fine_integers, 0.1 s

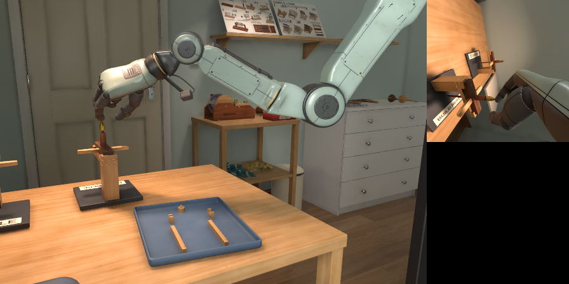R 807 -88 1013, 41 -59 -70, 87 49 9, 14, tips 19 33 148, 21 79 150, 8 52 89, -13 48 80. Base. Camera 641 797 1124, -10 -97 -20, -99 10 0
80733,-8832,101254,12431,20275,-4113,1353,1920,3306,14838,2085,7913,15048,775,5225,8930,-1345,4805,7958,0,0,0

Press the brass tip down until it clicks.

80538,-8699,100276,12431,20276,-4113,1343,1922,3282,14838,2036,7815,15056,739,5253,8902,-1348,4834,7900,15,0,-1
